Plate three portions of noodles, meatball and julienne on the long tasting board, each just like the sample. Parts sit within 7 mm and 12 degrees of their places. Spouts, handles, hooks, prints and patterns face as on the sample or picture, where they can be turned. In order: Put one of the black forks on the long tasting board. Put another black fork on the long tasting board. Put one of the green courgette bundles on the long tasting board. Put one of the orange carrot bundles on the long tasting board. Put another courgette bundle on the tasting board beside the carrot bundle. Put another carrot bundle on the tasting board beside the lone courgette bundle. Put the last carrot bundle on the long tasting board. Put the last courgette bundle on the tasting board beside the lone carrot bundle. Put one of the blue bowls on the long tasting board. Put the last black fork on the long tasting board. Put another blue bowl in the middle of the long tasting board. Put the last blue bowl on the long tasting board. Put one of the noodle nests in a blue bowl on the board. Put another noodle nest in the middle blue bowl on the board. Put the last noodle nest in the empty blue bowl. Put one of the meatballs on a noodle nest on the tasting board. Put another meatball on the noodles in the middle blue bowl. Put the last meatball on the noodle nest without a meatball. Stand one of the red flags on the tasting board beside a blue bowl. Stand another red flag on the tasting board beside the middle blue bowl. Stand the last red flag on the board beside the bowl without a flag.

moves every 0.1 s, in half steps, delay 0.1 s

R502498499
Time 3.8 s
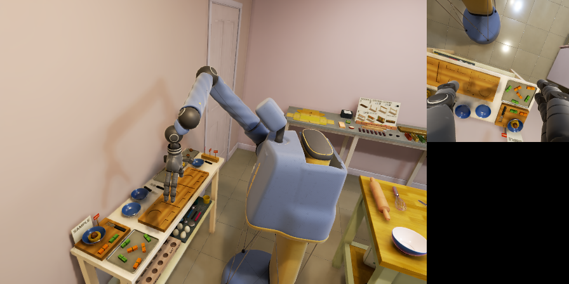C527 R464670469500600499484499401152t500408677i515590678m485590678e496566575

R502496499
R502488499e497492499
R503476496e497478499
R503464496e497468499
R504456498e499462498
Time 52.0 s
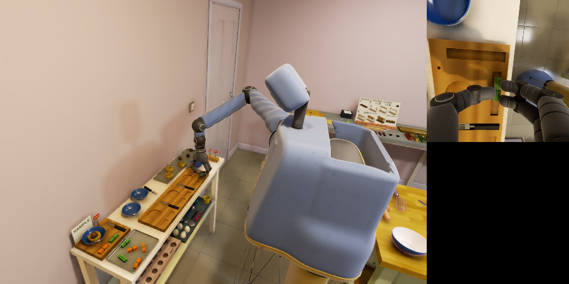C527 R489734583505600498592495461007t500484659i515514660m485514660e568605638

hold
R503500496
R503498496
hold
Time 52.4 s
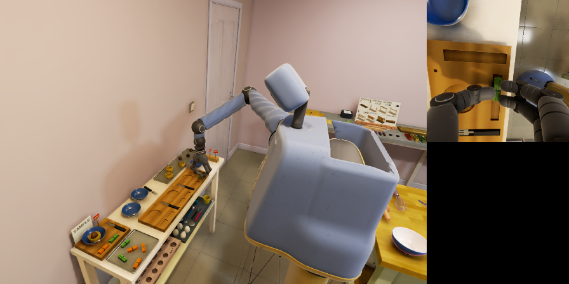C527 R490736584505600498592495461007t500484659i515514660m485514660e568606638

hold
hold
hold
R500498496
hold
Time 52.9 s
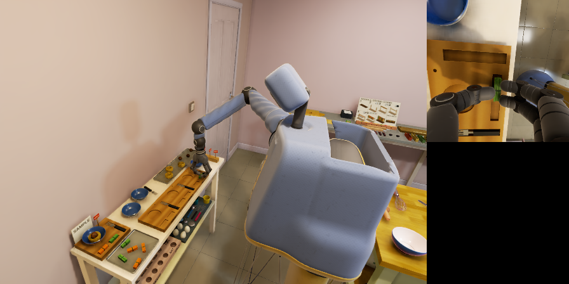C527 R489736583505600498592495461007t500484659i515514660m485514660e567606638

hold
R501496497
hold
R501498497
R501506497500502500500
R499514498
R499514498500502500500
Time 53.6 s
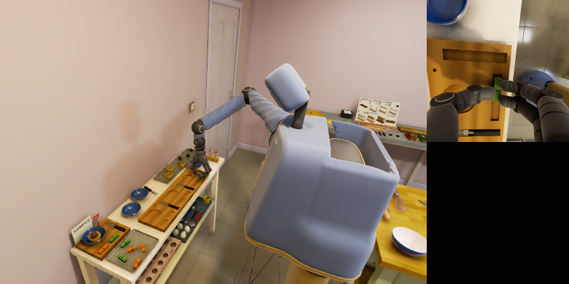C527 R489737583505600498592495460007t500484659i515514660m485514660e567607638

R501510497t500503499
R502504499t500501500i500499500m500499500
R502500499t500499500i500501500m500501500
Rt500498500i500503500m500503500
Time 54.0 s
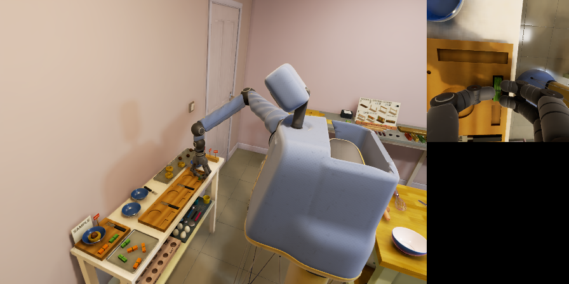C527 R489739583505600498591494460007t500484659i515513661m485513660e566608638

Rt500496500i500504500m500504500
Ri500504500m500504500
hold
hold
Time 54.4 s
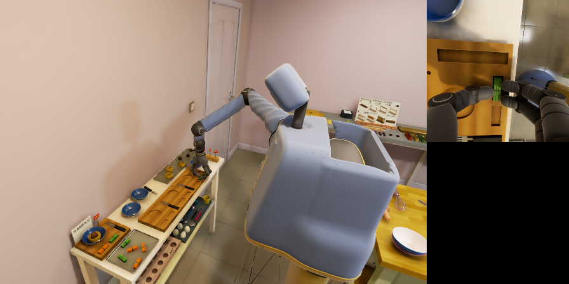C527 R489739584505600498591495460015t500480659i515518660m485518660e566608638

hold
hold
R500478496
R497460486
R484452454500498500500e473480492
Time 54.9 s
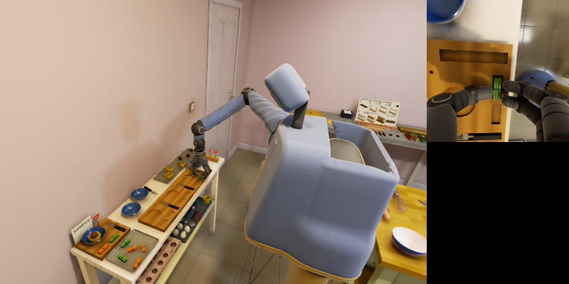C527 R489735583505600498591495460016t500480659i515518660m485518660e567606638

R471458416500496500500e436480482
R458468391e405480471
R454478380500496500500e391486461
R455486377500496500500e387496454
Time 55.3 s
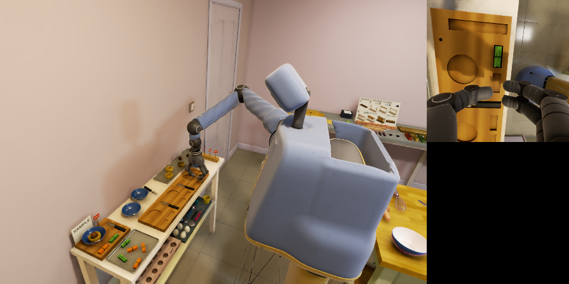C527 R480729562505600498592495462016t500480659i515518660m485518660e548602631

R457488376500496500500e390502450
R455490377500496500500e388502444
R454492375498496501500e392502438
R454494375498496501500e392500429
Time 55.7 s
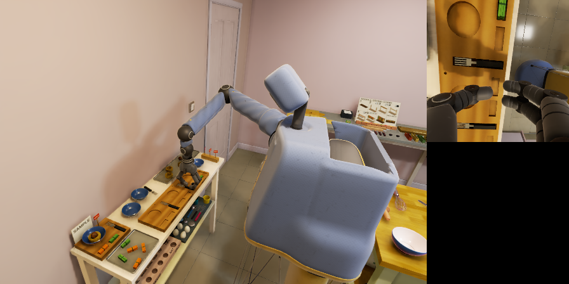C527 R470727536505600499593495465016t500480659i515518660m485518660e522601618

R455496377500494500500
R453496378
R455500377498496501500e408510417
R454496375498496501500
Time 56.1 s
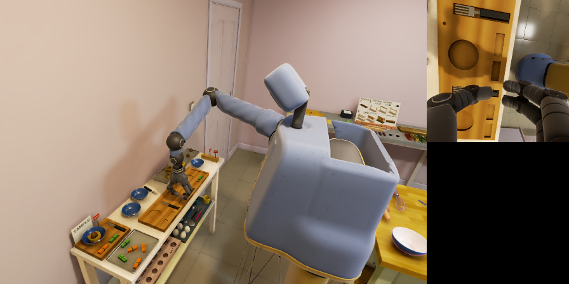C527 R460727510505600499595495468016t500480659i515518660m485518660e499602600

R455496377498496501500
R455498377498496501500
R454498375498496501500e427510401
R454500375500496500500e429506393
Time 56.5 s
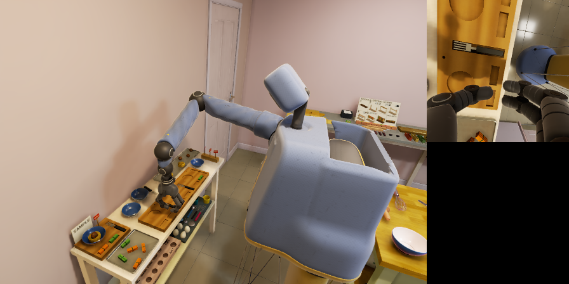C527 R449727484505600499595494471016t500480659i515518660m485518660e481604578

R454500375501496502500e436510393
R454500375499494503500e443514390
R453500378e450512389
R453504378498496501500
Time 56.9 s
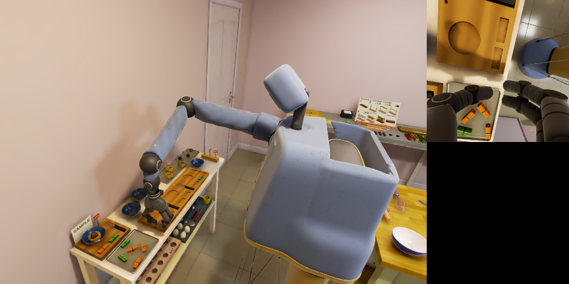C527 R439727458506600499596494474016t500480659i515518660m485518660e468605553

R455506377498496501500e460508383
R456508379499496503500e465480367
R457510385501496502500e472482370
R464512403499496503500e481504397
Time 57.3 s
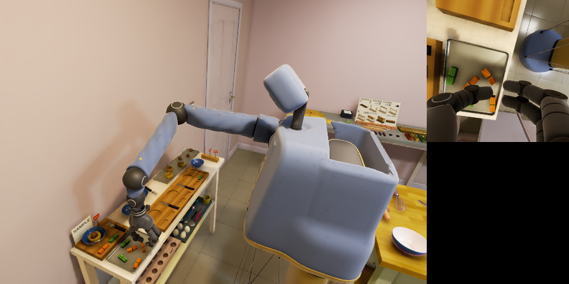C527 R429730432506600499597494477016t500480659i515518660m485518660e460603526

R474520426
R485522458
R493520483
R499514498
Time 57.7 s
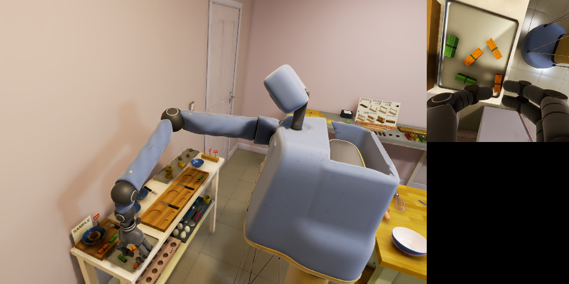C527 R425734421505600499597494478016t500480659i515518660m485518660e458607514

R501506502
hold
hold
R502498499
hold
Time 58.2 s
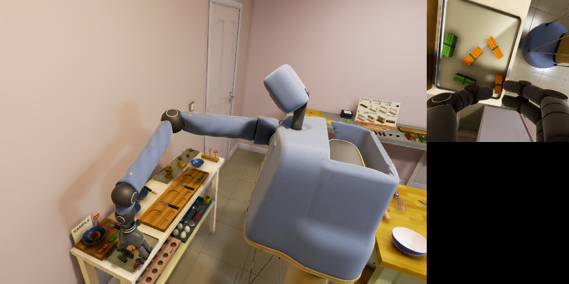C527 R424736421505600499597495478016t500480659i515518660m485518660e458608515

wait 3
R503500501
hold
R503498501
hold
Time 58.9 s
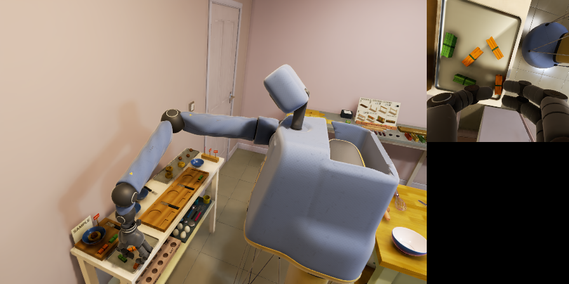C527 R425736422505600499597495478016t500480659i515518660m485518660e458608515

hold
R505508497
R507518496
R505524497
R504522498
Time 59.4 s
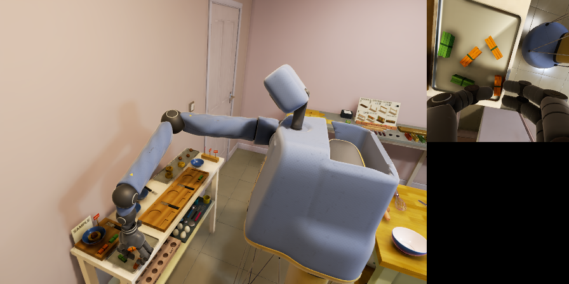C527 R425738421505600499597495478016t500480659i515518660m485518660e458611515

R502520499
R502514499
R502506499
hold
